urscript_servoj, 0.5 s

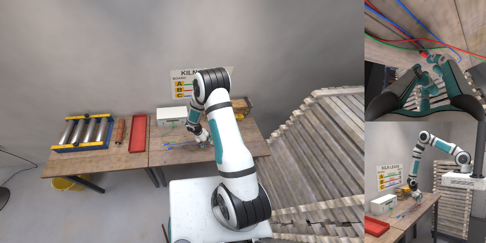R joints -10 55 111 128 -32 -25, 487 -34 63, -5 -44 -90, -11 -89 44, 39, tips 0 28 100, 18 -6 147, 16 21 147, -16 22 146, -17 -5 147. Torso joints 857. Base. Camera 17 181 974, 59 -6 -81, -10 -100 0
servoj([-0.1663, 0.9610, 1.9447, 2.2347, -0.5629, -0.4291])
rq_move(193)
set_thumb([0.000, 0.028, 0.100])
set_index([0.018, -0.006, 0.147])
set_middle([0.016, 0.021, 0.147])
set_ring([-0.016, 0.022, 0.146])
set_little([-0.017, -0.005, 0.147])
set_torso([0.857])
set_base([0.000, 0.000, 0.0000])

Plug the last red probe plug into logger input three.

servoj([-0.1409, 0.9285, 1.9707, 2.2427, -0.5681, -0.4412])
set_thumb([0.000, 0.027, 0.099])
set_index([0.017, -0.006, 0.146])
set_middle([0.016, 0.022, 0.147])
set_little([-0.017, -0.006, 0.147])
set_base([0.000, 0.000, 0.0001])
